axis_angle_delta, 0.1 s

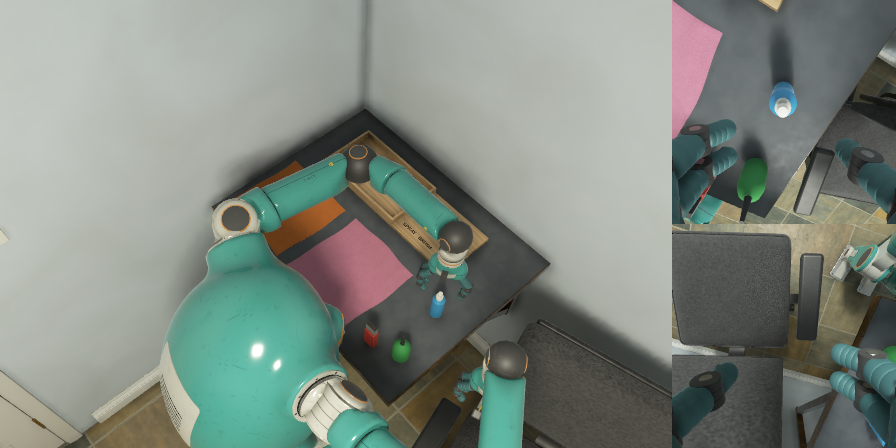R 349 -344 227, -1 0 -100, -49 87 0, 69, tips 0 -44 145, 12 43 146, -12 43 146. L 457 -55 165, 0 0 -100, 59 -80 0, 75, tips 0 48 146, 12 -44 147, -12 -44 147. Base. Camera -111 -566 1550, 26 49 -83, 87 -50 -2

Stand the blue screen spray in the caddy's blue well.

right position: 0.0 0.0 0.0; gripper: 7.0; thumb: 0.0 -0.1 0.0; index: 0.0 0.1 0.0; middle: 0.0 0.1 0.0
left position: 0.6 0.4 -0.8; rotation: 0.00 0.00 1.00 8.5; gripper: 7.1; thumb: 0.0 -0.5 -0.1; index: 0.0 0.4 -0.1; middle: 0.0 0.4 -0.1
base: 0.0 0.0 0.0
